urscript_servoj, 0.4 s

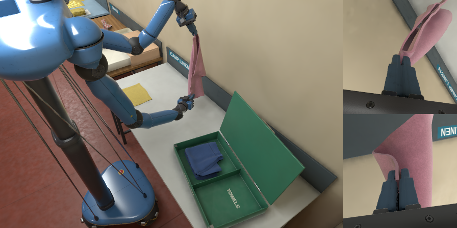R joints -7 11 56 126 -26 -135, 659 -65 175, 88 46 -12, -47 88 -6, 7. L joints -19 58 83 2 -112 61, 704 -11 579, 45 -19 -87, -55 71 -44, 3. Torso joints 843. Base. Camera -39 -937 1111, 37 61 -70, 83 -55 -4
servoj([-0.1250, 0.1957, 0.9778, 2.1974, -0.4463, -2.3505]) # right
rq_move(235) # right
servoj([-0.3375, 1.0185, 1.4516, 0.0339, -1.9592, 1.0683]) # left
rq_move(248) # left
set_torso([0.843])
set_base([0.000, 0.000, 0.0000])

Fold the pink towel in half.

servoj([-0.0643, 0.1633, 1.0909, 1.7962, -0.4561, -2.0435]) # right
rq_move(236) # right
servoj([-0.2942, 0.9419, 1.5654, 0.0749, -1.9546, 1.1024]) # left
rq_move(254) # left
